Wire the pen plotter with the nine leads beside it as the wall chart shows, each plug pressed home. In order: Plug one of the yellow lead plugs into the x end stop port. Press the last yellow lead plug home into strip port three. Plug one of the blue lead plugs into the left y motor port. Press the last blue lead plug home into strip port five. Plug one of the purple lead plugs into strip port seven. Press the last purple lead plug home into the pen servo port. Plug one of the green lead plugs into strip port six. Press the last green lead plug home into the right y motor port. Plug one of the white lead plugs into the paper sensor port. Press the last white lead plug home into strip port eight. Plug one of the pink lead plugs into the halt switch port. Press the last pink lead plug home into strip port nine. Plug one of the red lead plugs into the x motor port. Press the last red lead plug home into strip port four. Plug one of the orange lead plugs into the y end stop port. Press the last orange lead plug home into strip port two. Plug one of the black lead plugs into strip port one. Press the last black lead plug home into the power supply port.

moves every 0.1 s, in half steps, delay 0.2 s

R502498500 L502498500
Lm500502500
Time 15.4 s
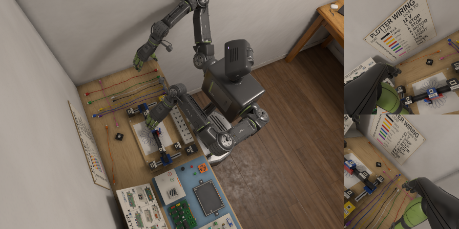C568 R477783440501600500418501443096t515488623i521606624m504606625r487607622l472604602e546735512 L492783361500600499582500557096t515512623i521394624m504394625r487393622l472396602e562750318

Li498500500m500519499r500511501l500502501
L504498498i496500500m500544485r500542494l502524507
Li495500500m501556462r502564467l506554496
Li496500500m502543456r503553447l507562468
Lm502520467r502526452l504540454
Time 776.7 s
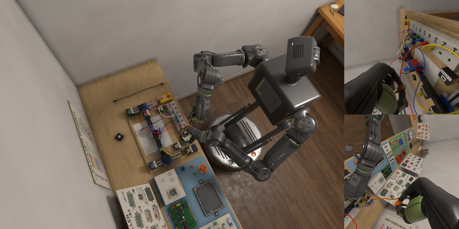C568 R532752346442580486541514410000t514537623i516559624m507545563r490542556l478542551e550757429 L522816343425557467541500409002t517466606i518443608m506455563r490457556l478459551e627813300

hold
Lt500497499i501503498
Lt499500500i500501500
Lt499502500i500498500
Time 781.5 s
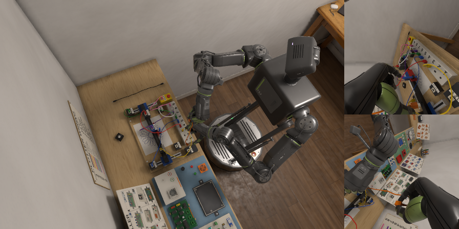C568 R532752346442580486541514410000t514537623i516559624m507545563r490542556l478542551e550757429 L536808346444579475541500409054t515501624i515407625m506456574r490460566l478461559e624806297

L493496498t500488500i500512500
L493498498t500489500i500510500
L495500497t500492500i500505500
L498498499t500498500i500504500
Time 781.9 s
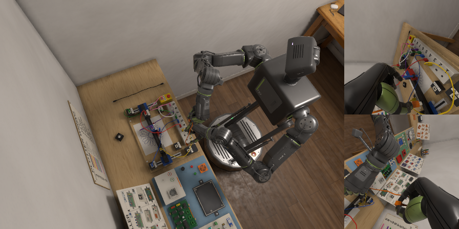C568 R532752346442580486541514410000t514537623i516559624m507545563r490542556l478542551e550757429 L534807345444579475541500409034t515488625i515421625m506456574r490460566l478461559e623805297

Lt500498500
Lt500498499i500505499r500500499
Lt501487498i501514497m500500498r500500498l500499499
Lt500495500i500505500m499500500r500500499l500500501
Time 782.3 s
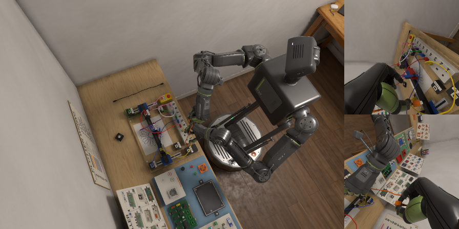C568 R532752346442580486541514410000t514537623i516559624m507545563r490542556l478542551e550757429 L534808345444579475541501409026t515482625i516426626m506457574r490460566l478461559e623805297

Li499502501m500500501r500500501
Lt499501501m500500501r500500501
Lt501483496i502516496m500500499r500500499l501500499
Lt500497500i500501500m500499500r499500500l501500500
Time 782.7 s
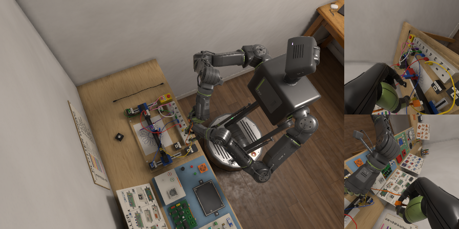C568 R532752346442580486541514410000t514537623i516559624m507545563r490542556l478542551e550757429 L534808345444579475541501409017t515476624i515432625m506457574r490460566l478461560e623805297

Lt501487497i502512497m500500499r500500499l501499498
Lt499507502i498492502m500500501r500500501l500500501
hold
Ll500500501
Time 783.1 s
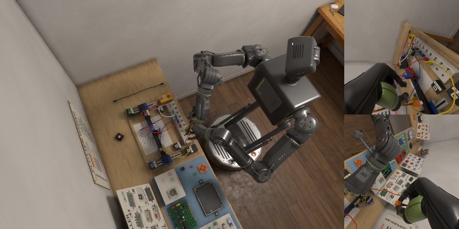C568 R532752346442580486541514410000t514537623i516559624m507545563r490542556l478542551e550757429 L534808345444579475541500409003t516466623i517440624m506456574r490460565l479461559e623805297

hold
L502498501500498500500
L505500503500494500500i500499500
L508500506500488500500
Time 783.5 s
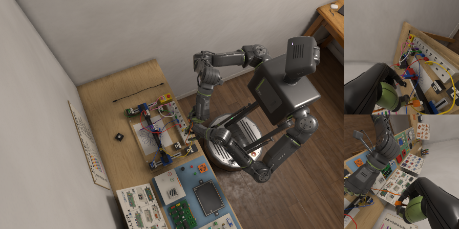C568 R532752346442580486541514410000t514537623i516559624m507545563r490542556l478542551e550757429 L534808345444579475541501409013t515473625i515434625m506456574r490460566l479461560e623805297

L511500509500480500500
L513502509500476500500
L513504511498472501500
L515506510498470501500
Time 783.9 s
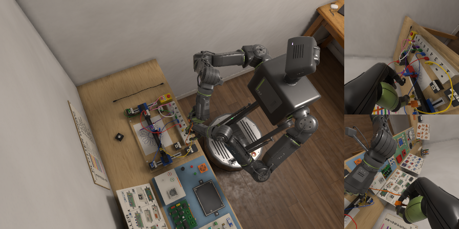C568 R532752346442580486541514410000t514537623i516559624m507545563r490542556l478542551e550757429 L535808345447579469551501414014t515474625i515433625m506456574r490460566l479461560e622806298

L515506510500464500500
L514506506500462500500
L505510496498464499500
L496512487494470493500
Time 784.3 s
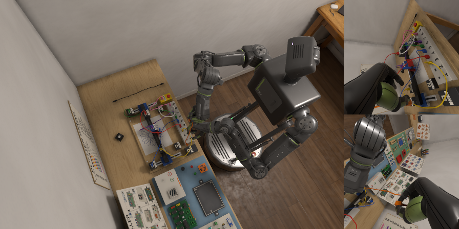C568 R532752346442580486541514410000t514537623i516559624m507545563r490542556l478542551e550757429 L538810347456579457570501429014t515474625i515433625m506456574r490460566l479461560e621808302

L486512481489482482500
L481508478484494473500
L483504482482500472500
L485502483484502473500e468456511
